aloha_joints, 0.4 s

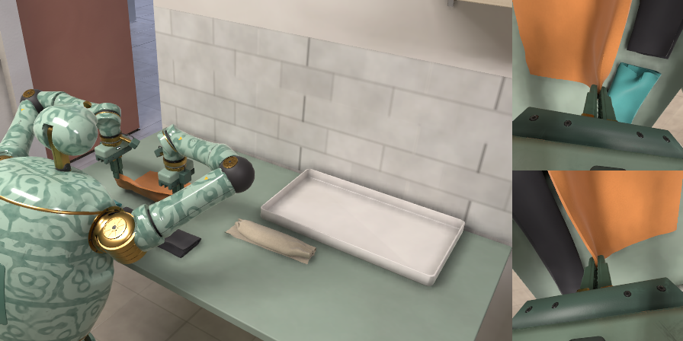R joints 141 36 -102 120 -101 101 139, 476 -126 81, 5 0 -100, 100 1 5, 3. L joints 135 38 -93 123 -106 109 -40, 460 125 91, 6 0 -100, -100 0 -6, 4. Torso joints 110. Base. Camera -521 -1063 972, 72 48 -50, 56 -83 2
[2.363, 0.658, -1.618, 2.148, -1.856, 1.900, -0.696, 0.04, 2.454, 0.637, -1.774, 2.101, -1.766, 1.757, 2.426, 0.03, 0.110, 0.000, 0.000, 0.000]

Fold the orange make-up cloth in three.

[2.305, 0.643, -1.641, 2.061, -1.803, 1.917, -0.714, 0.04, 2.411, 0.599, -1.802, 1.978, -1.696, 1.797, 2.246, 0.03, 0.110, 0.000, 0.000, 0.000]
